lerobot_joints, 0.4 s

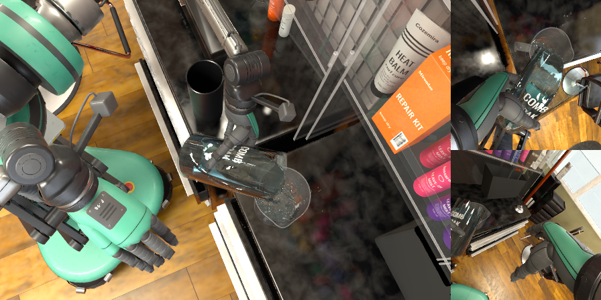R joints 132 13 -83 94 -91 97 -100, 426 72 386, 0 0 -100, 100 0 0, 96, tips 15 -12 123, 21 106 124, 4 106 125, -13 107 122, -28 104 102. L joints -37 97 47 112 113 -72 105, 446 266 183, 1 -87 -49, -26 -48 84, 94, tips 14 9 124, 20 -100 125, 4 -98 125, -13 -98 121, -28 -92 108. Torso joints 257. Camera 577 78 1030, -17 24 -96, 81 59 1
{"right_j1.pos": 132.1, "right_j2.pos": 13.3, "right_j3.pos": -83.0, "right_j4.pos": 93.6, "right_j5.pos": -90.7, "right_j6.pos": 96.8, "right_j7.pos": -99.8, "right_grip.pos": 100, "right_thumb_x.pos": 14.9, "right_thumb_y.pos": -12.0, "right_thumb_z.pos": 123.1, "right_index_x.pos": 21.1, "right_index_y.pos": 105.6, "right_index_z.pos": 124.2, "right_middle_x.pos": 3.9, "right_middle_y.pos": 106.3, "right_middle_z.pos": 125.3, "right_ring_x.pos": -12.6, "right_ring_y.pos": 106.7, "right_ring_z.pos": 121.6, "right_little_x.pos": -28.2, "right_little_y.pos": 104.3, "right_little_z.pos": 102.2, "left_j1.pos": -37.1, "left_j2.pos": 96.7, "left_j3.pos": 47.2, "left_j4.pos": 112.0, "left_j5.pos": 113.5, "left_j6.pos": -72.1, "left_j7.pos": 104.8, "left_grip.pos": 97, "left_thumb_x.pos": 14.0, "left_thumb_y.pos": 9.1, "left_thumb_z.pos": 123.6, "left_index_x.pos": 20.1, "left_index_y.pos": -100.5, "left_index_z.pos": 124.9, "left_middle_x.pos": 4.0, "left_middle_y.pos": -98.5, "left_middle_z.pos": 125.2, "left_ring_x.pos": -12.6, "left_ring_y.pos": -98.1, "left_ring_z.pos": 121.2, "left_little_x.pos": -27.5, "left_little_y.pos": -91.9, "left_little_z.pos": 108.3, "t1.pos": 257.4}

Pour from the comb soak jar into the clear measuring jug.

{"right_j1.pos": 132.2, "right_j2.pos": 13.5, "right_j3.pos": -82.9, "right_j4.pos": 93.9, "right_j5.pos": -90.7, "right_j6.pos": 96.8, "right_j7.pos": -99.7, "right_grip.pos": 100, "right_thumb_x.pos": 14.9, "right_thumb_y.pos": -12.0, "right_thumb_z.pos": 123.1, "right_index_x.pos": 21.1, "right_index_y.pos": 105.6, "right_index_z.pos": 124.2, "right_middle_x.pos": 3.9, "right_middle_y.pos": 106.3, "right_middle_z.pos": 125.3, "right_ring_x.pos": -12.6, "right_ring_y.pos": 106.7, "right_ring_z.pos": 121.6, "right_little_x.pos": -28.2, "right_little_y.pos": 104.3, "right_little_z.pos": 102.2, "left_j1.pos": -37.0, "left_j2.pos": 97.8, "left_j3.pos": 47.4, "left_j4.pos": 110.5, "left_j5.pos": 115.7, "left_j6.pos": -73.6, "left_j7.pos": 104.6, "left_grip.pos": 82, "left_thumb_x.pos": 16.2, "left_thumb_y.pos": -39.3, "left_thumb_z.pos": 124.4, "left_index_x.pos": 20.2, "left_index_y.pos": -74.0, "left_index_z.pos": 127.7, "left_middle_x.pos": 4.4, "left_middle_y.pos": -77.2, "left_middle_z.pos": 123.9, "left_ring_x.pos": -12.3, "left_ring_y.pos": -89.9, "left_ring_z.pos": 122.1, "left_little_x.pos": -27.5, "left_little_y.pos": -91.5, "left_little_z.pos": 108.8, "t1.pos": 257.7}
